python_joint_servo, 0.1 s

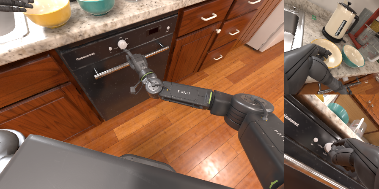R joints 63 12 -95 90 -45 -42 115, 549 180 755, 59 60 -54, 45 31 84, 0, tips 27 66 79, 24 92 102, 4 34 54, -9 31 49, -19 32 46. L joints 65 118 -44 124 110 -40 89, 420 391 1034, 56 -72 -41, -70 -67 23, 81, tips 13 10 103, 18 -89 104, 3 -89 105, -11 -90 102, -24 -88 86. Torso joints 513. Camera 120 18 1170, 53 13 -84, 23 -97 0
right.servo_j([1.093, 0.205, -1.651, 1.567, -0.784, -0.733, 2.003])
right.gripper.move(0.000)
right.move_thumb(0.027, 0.066, 0.079)
right.move_index(0.024, 0.092, 0.102)
right.move_middle(0.004, 0.034, 0.054)
right.move_ring(-0.009, 0.031, 0.049)
right.move_little(-0.019, 0.032, 0.046)
left.servo_j([1.139, 2.054, -0.769, 2.161, 1.918, -0.707, 1.559])
left.gripper.move(0.081)
left.move_thumb(0.013, 0.010, 0.103)
left.move_index(0.018, -0.089, 0.104)
left.move_middle(0.003, -0.089, 0.105)
left.move_ring(-0.011, -0.090, 0.102)
left.move_little(-0.024, -0.088, 0.086)
torso.move(0.513)

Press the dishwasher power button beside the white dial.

right.servo_j([1.015, 0.080, -1.657, 1.413, -1.082, -0.757, 2.167])
right.move_ring(-0.008, 0.031, 0.050)
right.move_little(-0.018, 0.032, 0.046)
left.servo_j([1.139, 2.053, -0.770, 2.161, 1.918, -0.706, 1.559])
